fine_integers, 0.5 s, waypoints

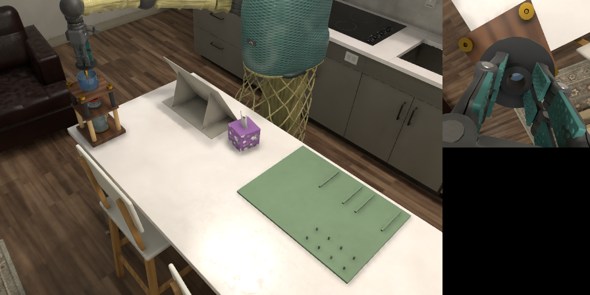R 984 -250 411, 0 0 -100, 72 69 0, 32. Base. Camera 1578 1215 1250, -51 -53 -67, -73 69 1
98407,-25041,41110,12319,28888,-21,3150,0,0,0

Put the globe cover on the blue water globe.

98773,-26756,39736,12520,28772,113,2192,1,0,7
